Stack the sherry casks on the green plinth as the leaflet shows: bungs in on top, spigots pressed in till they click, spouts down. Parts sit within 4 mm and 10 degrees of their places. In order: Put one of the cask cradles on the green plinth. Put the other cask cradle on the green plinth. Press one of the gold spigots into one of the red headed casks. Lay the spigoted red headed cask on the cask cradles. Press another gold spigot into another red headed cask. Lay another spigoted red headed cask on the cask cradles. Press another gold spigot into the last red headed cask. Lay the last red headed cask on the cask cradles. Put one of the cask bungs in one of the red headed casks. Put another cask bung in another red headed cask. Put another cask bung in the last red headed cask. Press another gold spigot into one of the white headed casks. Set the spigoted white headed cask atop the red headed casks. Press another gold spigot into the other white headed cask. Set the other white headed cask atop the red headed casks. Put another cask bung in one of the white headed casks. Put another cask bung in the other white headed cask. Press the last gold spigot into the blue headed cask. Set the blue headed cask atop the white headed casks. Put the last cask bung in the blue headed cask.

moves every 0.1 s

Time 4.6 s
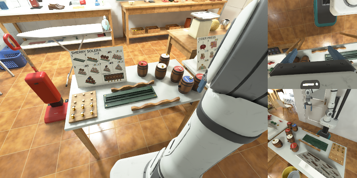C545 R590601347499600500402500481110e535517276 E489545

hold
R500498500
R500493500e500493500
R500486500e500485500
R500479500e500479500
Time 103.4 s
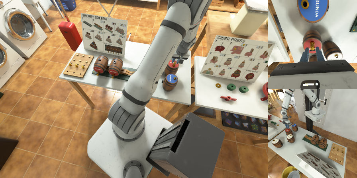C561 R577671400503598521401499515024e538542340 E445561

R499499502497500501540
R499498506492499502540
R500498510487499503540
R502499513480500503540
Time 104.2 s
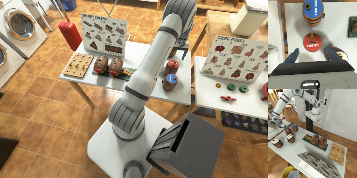C561 R579670409495596473401499515101e540560356 E445561

R501498509482501502500
R500498506488500501500
R500499503493500501500
hold
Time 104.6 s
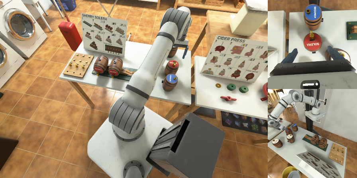C561 R579669411493591458401499515108e541573363 E445561

hold
hold
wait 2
R500503499
R499507499
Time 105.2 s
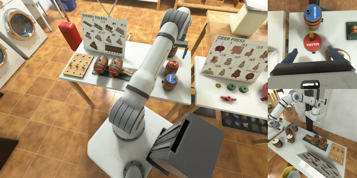C561 R579670411493591458401499515108e541574364 E445561

R499514497500499499500
R498520496
R498525493501499499500
R498527491501499500500
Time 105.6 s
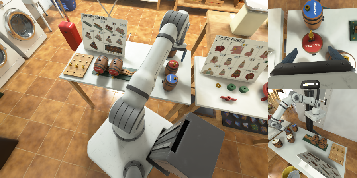C561 R578676409494591458401500515108e541576364 E445561

R498527489
R498526489
R498522490
R499517492
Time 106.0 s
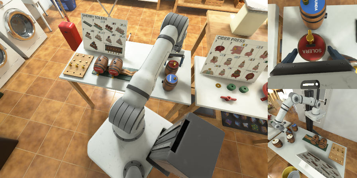C561 R577688405494591459401500514108e542578365 E445561

R499512495
R500507497
R500503499
hold
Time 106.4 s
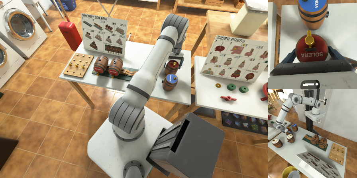C561 R577691403494591459401500514108e543579365 E445561

R500500500500500500460
R500500500500500500460
R500500500500500500460
R500500500500500500460
